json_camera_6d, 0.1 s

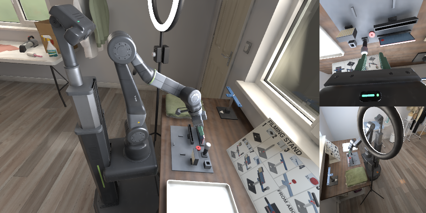R 225 128 832, 36 79 50, 14 -57 81, 37. Base. Camera 743, 6 -81 -59
{"arm": {"position": [0.225, 0.128, 0.832], "rotation": [-0.923, 0.222, 0.316, 0.139, -0.572, 0.808], "gripper": 0.037}, "base": [0.000, 0.000, 0.000]}

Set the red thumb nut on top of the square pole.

{"arm": {"position": [0.224, 0.145, 0.845], "rotation": [-0.922, 0.222, 0.316, 0.139, -0.573, 0.808], "gripper": 0.037}, "base": [0.000, 0.000, 0.000]}
